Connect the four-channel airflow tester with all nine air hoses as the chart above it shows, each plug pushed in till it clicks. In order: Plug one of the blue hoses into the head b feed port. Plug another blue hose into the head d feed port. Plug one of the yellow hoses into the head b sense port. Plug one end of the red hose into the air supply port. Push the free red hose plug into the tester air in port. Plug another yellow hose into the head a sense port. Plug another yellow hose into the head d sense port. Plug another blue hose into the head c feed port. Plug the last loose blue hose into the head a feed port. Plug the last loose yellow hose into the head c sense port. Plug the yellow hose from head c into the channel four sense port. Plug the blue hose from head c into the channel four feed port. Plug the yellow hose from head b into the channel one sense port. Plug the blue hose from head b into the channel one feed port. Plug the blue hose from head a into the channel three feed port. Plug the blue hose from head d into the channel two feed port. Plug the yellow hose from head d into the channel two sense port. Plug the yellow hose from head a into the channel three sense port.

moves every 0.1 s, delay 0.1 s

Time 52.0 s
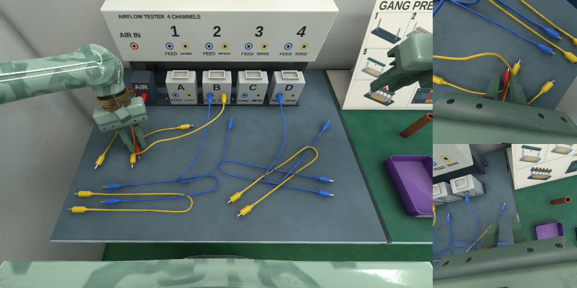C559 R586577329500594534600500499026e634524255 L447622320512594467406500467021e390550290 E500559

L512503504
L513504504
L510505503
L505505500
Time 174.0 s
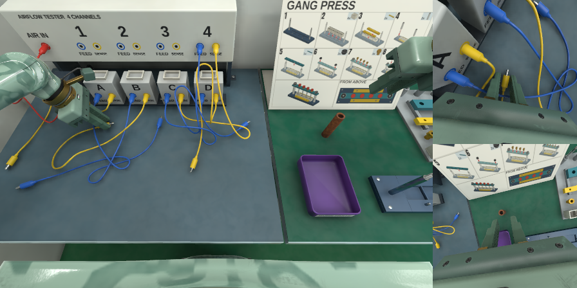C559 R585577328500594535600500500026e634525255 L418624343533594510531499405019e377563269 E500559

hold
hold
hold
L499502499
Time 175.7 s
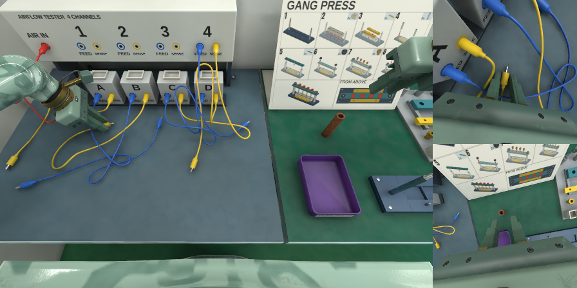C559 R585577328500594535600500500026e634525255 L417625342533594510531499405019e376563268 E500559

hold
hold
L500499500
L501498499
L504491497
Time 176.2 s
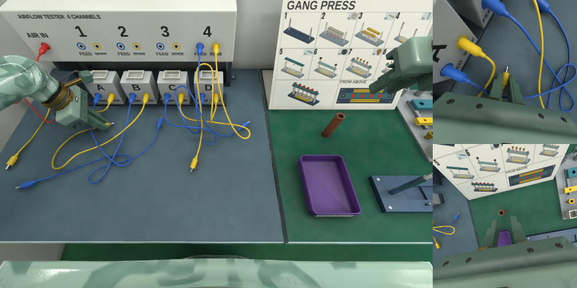C559 R585577328500594535600500500026e634525255 L417625342533594510531499405011e376563268 E500559

L506484494500499500500
L508480493500493500500
L508479494500487500500
L508480494500485500500
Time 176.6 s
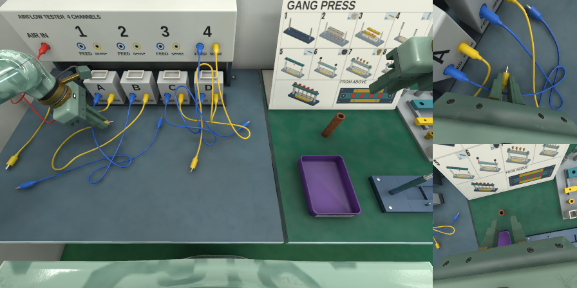C559 R585577328500594535600500500026e634525255 L419620340532594512535499406011e374560266 E500559

L507481494500484500500
L508480494500484500500
L507479494500484500500
L504475497500488500500
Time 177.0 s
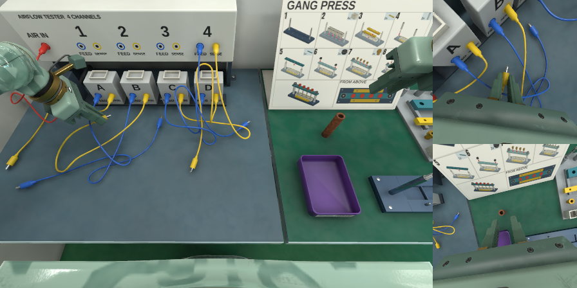C559 R585577328500594535600500500026e634525255 L423610337527594520559500419011e371555263 E500559

L501469499500491500500
L500467501500488500500
L499467503500484500500
L498468505500482500500
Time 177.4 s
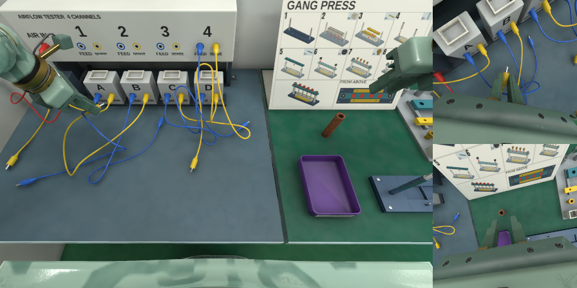C559 R585577328500594535600500500026e634525255 L423599337524594524571500430011e370551263 E500559

L498468508500481500500e502486509
L499471513500481500500
L498474518500481500500
L498480524500481500500
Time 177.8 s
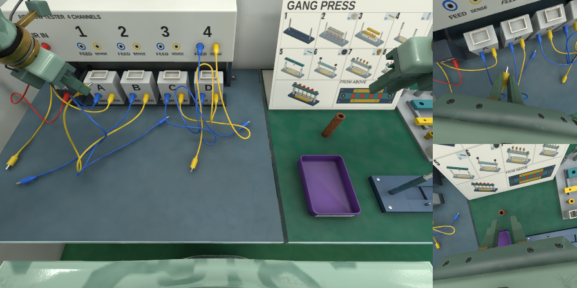C559 R585577328500594535600500500026e634525255 L423585340516594530588500452011e371546267 E500559

L498487528500481500500
L498494530500480500500
L498501531501481500500
L498508534501483501500
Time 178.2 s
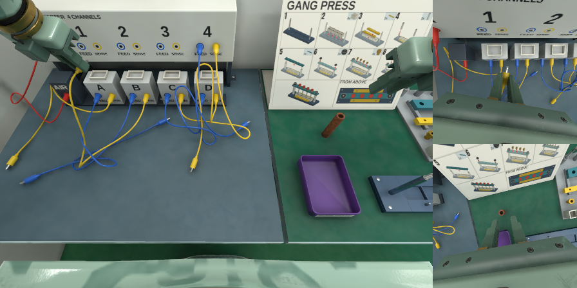C559 R585577328500594535600500500026e634525255 L422579352508594533598499479011e376544276 E500559

L498513533501486501500
L499509521501492500500
L500504507
hold
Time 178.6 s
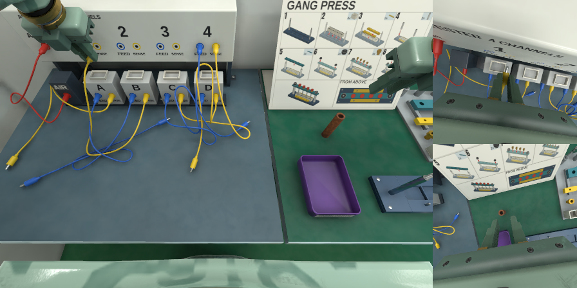C559 R585577328500594535600500500026e634525255 L421583364500594534600500499011e384546285 E500559

hold
L500500499
L500500500
L500499504499500500500
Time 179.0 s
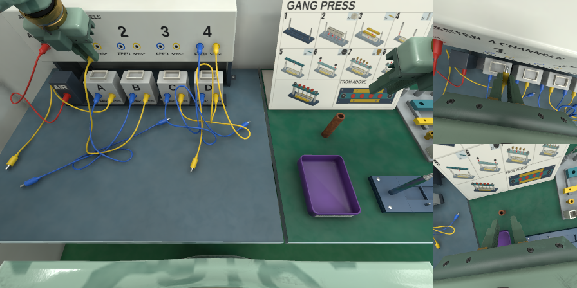C559 R585577328500594535600500500026e634525255 L421583365501594534600500499011e384546285 E500559

L501499509
L501500510
L500500509
L499499508
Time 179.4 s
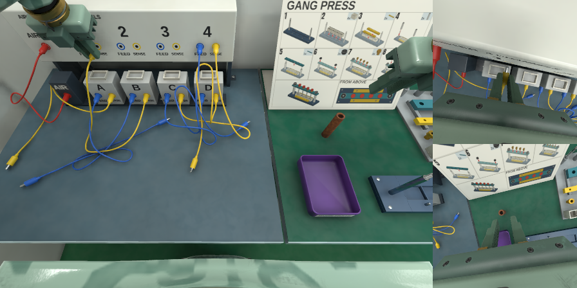C559 R585577328500594535600500500026e634525255 L421583368501594533600500499011e386546287 E500559

L500499508
L500499509500500500500
L500501511
L500501510
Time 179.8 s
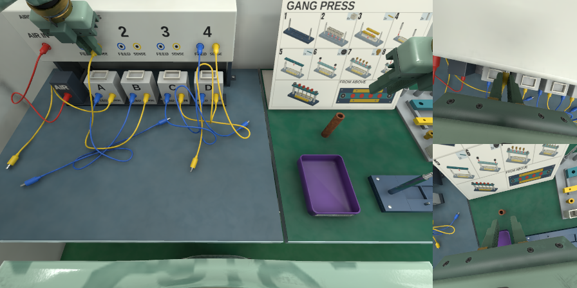C559 R585577328500594535600500500026e634525255 L421583372501594533600499499011e389546290 E500559

L499501509
hold
hold
L499501503
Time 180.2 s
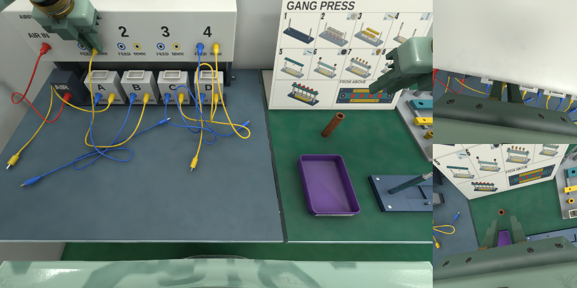C559 R585577328500594535600500500026e634525256 L421583373501595532600499499011e391546292 E500559

L500501500
L500501500
hold
hold
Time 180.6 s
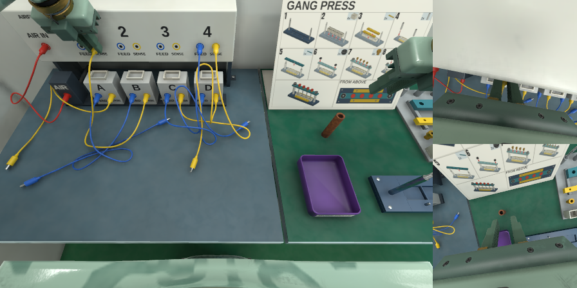C559 R585577328500594535600500500026e634525255 L421583373501594533600500499011e390546291 E500559

L500501500500500500514
hold
hold
hold
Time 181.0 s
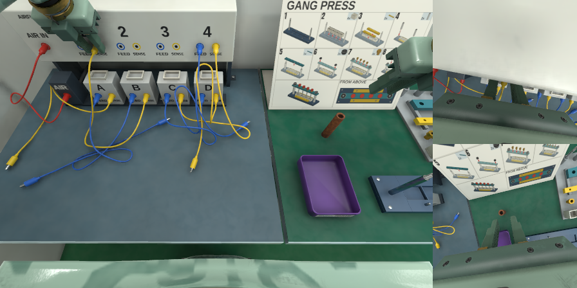C559 R585577328500594535600500500026e634525255 L421583373501594533600500499025e390546290 E500559

L500493495
L500482488
L500477477500504500500
L501480463500511500500
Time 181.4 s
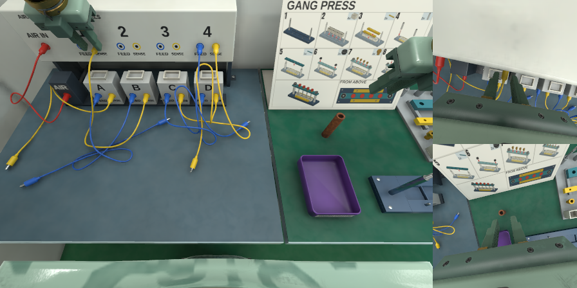C559 R585577328500594535600500500026e634525255 L421579369501594533600500499025e388544289 E500559

L506487455500516500500
L514494455500518499500
L526499463499518499500
L538503473499518500500
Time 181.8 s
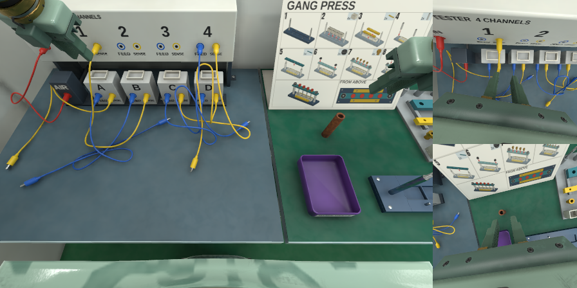C559 R585577328500594535600500500026e634525255 L426574352509594533597500476025e378542279 E500559

L547506481499519500500
L549508488499518500500
L547513492500518500500
L544520493500518499500
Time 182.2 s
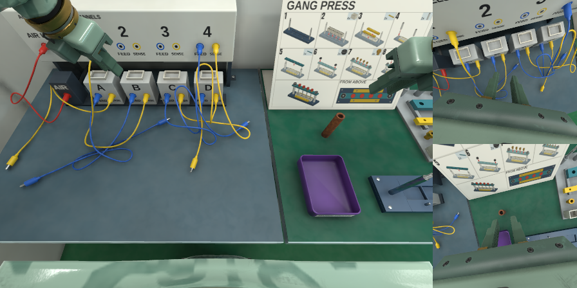C559 R585577328500594535600500500026e634525255 L445577344516594529587500451025e381544282 E500559

L536529493500518499500
L524538495500518499500
L513545496500517499500
L505548497500514500500
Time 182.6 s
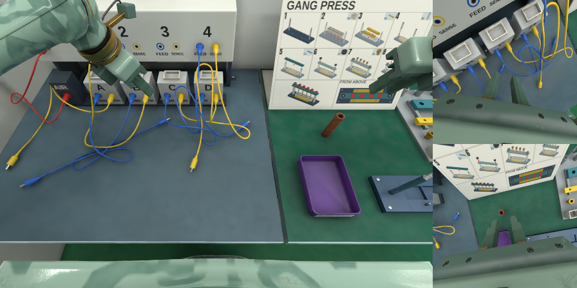C559 R585577328500594535600500500026e634525255 L459592342524594523570499429025e388553287 E500559

L501537498501509500500
L500519499
hold
L499499500500500500500
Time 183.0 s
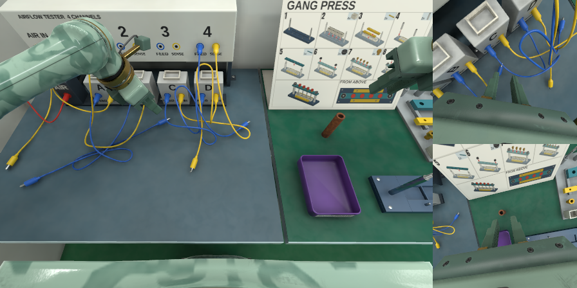C559 R585577328500594535600500500026e634525255 L460604342527594521562500421025e389562284 E500559

hold
hold
hold
L497501504500503500496
L494504508500506500500
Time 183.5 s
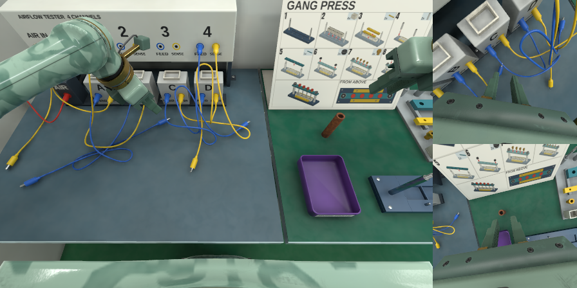C559 R585577328500594535600500500026e634525255 L459604342527594521561500421025e389562285 E500559

L496509506500507500500
L499513501500506500500
L500515499
L500516499500501500500
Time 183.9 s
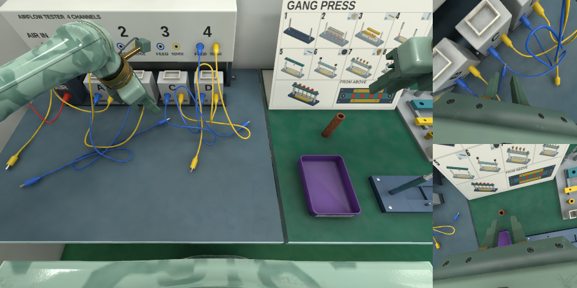C559 R585577328500594535600500500026e634525255 L458608344528594518554500416025e390563284 E500559

L499516500
L499515500
L500514499
L500513499
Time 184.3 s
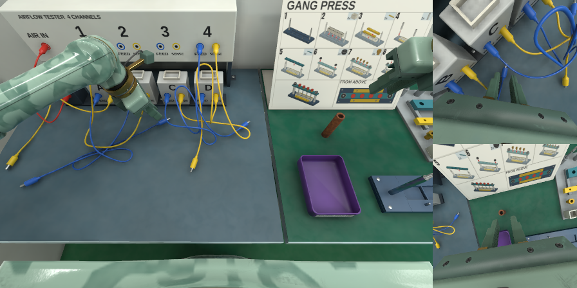C559 R585577328500594535600500500026e634525255 L458615344529594518553500415021e391567283 E500559

L500511499
L500509500
L500505499
hold
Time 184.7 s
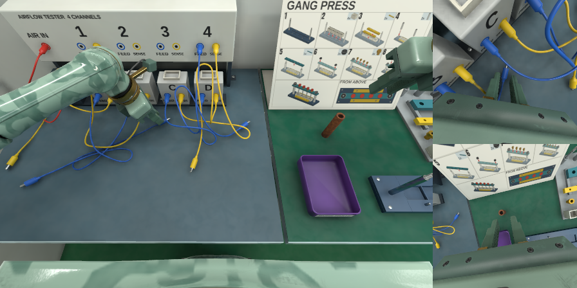C559 R585577328500594535600500500026e634525255 L458620344529594518554500416021e391569282 E500559

hold
L500500500
hold
L503505501
L504511502
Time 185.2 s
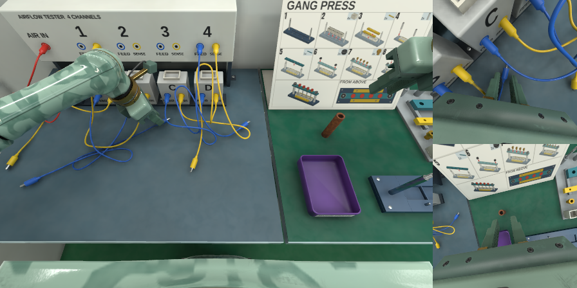C559 R585577328500594535600500500026e634525255 L458621344529594518554500416021e391569282 E500559

L504511501
L503508501
L502504500
hold
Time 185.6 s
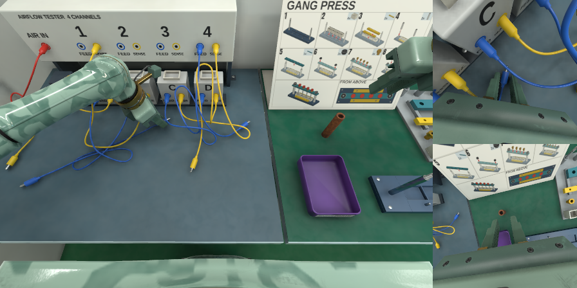C559 R585577328500594535600500500026e634525255 L460625345529594518553500415021e393572283 E500559

L500500499
hold
L499500500500500500478
hold
hold
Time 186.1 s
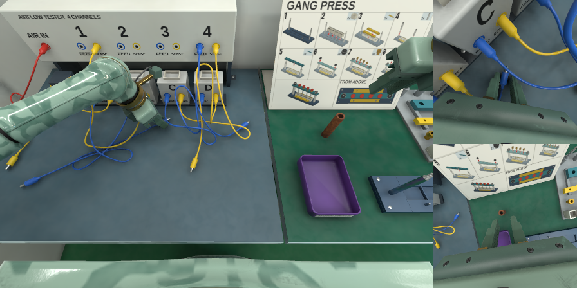C559 R585577328500594535600500500026e634525255 L460625345529594518553500416012e393572283 E500559

hold
hold
L496498497
L493495494
L493487492
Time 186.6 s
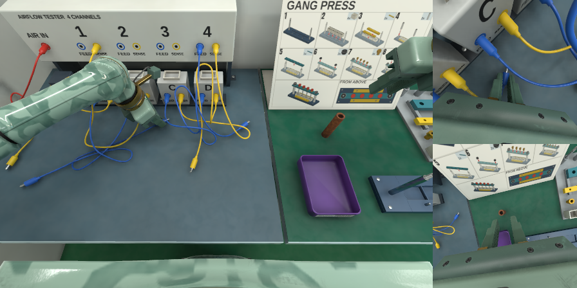C559 R585577328500594535600500500026e634525255 L458625344529594518554500416011e393572282 E500559

L495480490500498500500
L496477490500491500500
L496476491500484500500
L496477492500482500500
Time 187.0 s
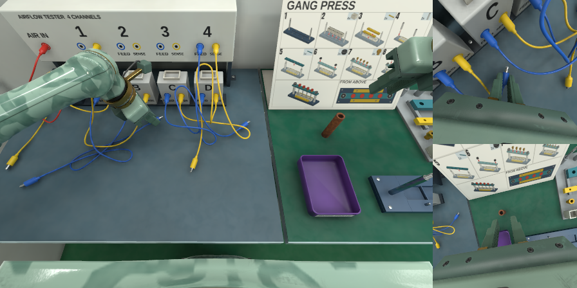C559 R585577328500594535600500500026e634525255 L456617340527594521561500421011e388568280 E500559

L497476492500483500500
L498470495500489500500
L499463498
L499455500
